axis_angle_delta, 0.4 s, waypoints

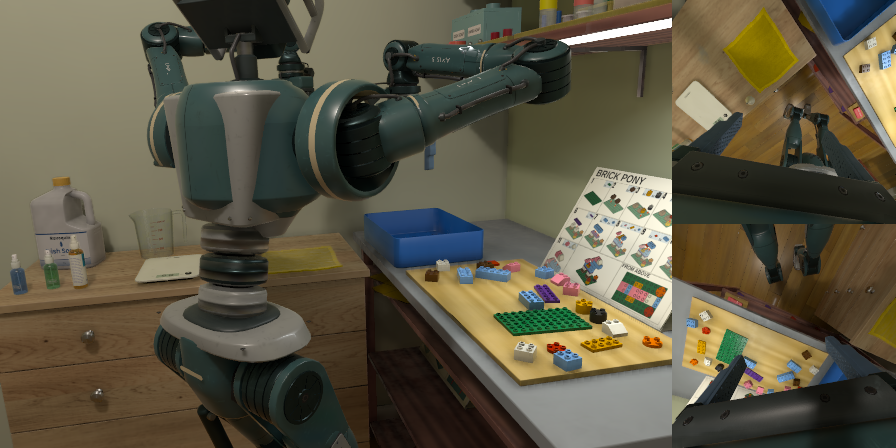R 336 -107 333, 0 0 -100, 0 100 0, 110. L 380 260 402, 0 0 -100, 0 -100 0, 110. Base. Camera -577 -747 465, 72 66 -23, 67 -74 -4

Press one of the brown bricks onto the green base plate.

right position: 0.0 0.0 0.0; rotation: 0.29 -0.96 0.02 0.1
left position: 0.0 0.0 0.0; rotation: 0.96 0.27 -0.04 0.1
base: 3.4 1.8 12.3
